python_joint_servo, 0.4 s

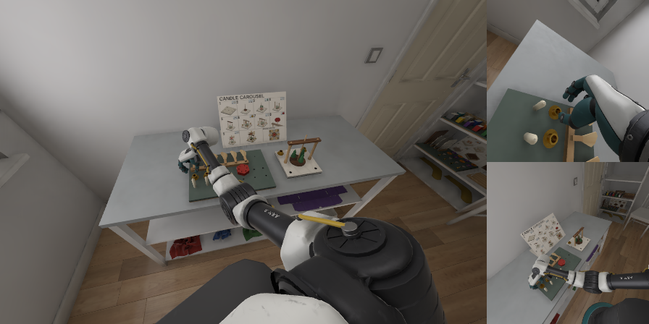R joints 46 1 60 29 -81 -50, 635 -156 83, 0 -1 -100, 63 78 -1, 31, tips 15 24 124, 23 69 125, 7 70 125, -10 40 66, -21 39 59. Torso joints 361. Base. Head -36 45. Camera 73 -43 684, 56 -42 -72, -59 -81 2
arm.servo_j([0.811, 0.026, 1.052, 0.514, -1.420, -0.878])
arm.gripper.move(0.031)
arm.move_thumb(0.015, 0.024, 0.124)
arm.move_index(0.023, 0.069, 0.125)
arm.move_middle(0.007, 0.070, 0.125)
arm.move_ring(-0.010, 0.040, 0.066)
arm.move_little(-0.021, 0.039, 0.059)
torso.move(0.361)
base.move(0.000, 0.000, 0.000)
head.move(-0.626, 0.779)

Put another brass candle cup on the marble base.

arm.servo_j([0.810, 0.021, 1.054, 0.508, -1.421, -0.876])
arm.move_thumb(0.015, 0.024, 0.125)
base.move(0.000, -0.002, 0.000)
